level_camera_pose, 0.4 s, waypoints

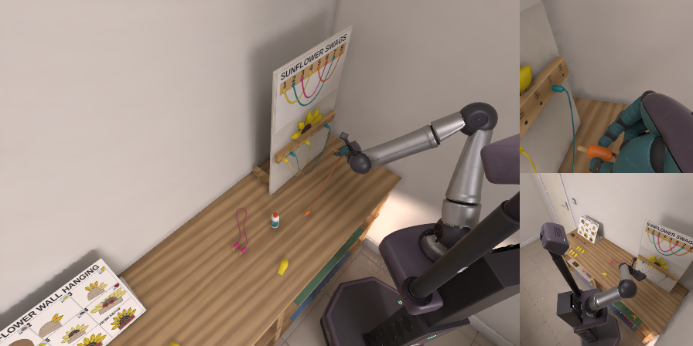R 326 966 870, -45 76 47, 73 0 69, 4, tips 16 33 124, 16 60 126, 6 44 68, -9 41 61, -22 40 55. Base. Camera 2096, 0 79 62, 100 1 0
R581741467455576547573500569004t500500500i500500500m500500500r500500500l500500500 B500500500

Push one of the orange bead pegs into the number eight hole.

R613741499455576548573500569000t501504499i500496498l500499500
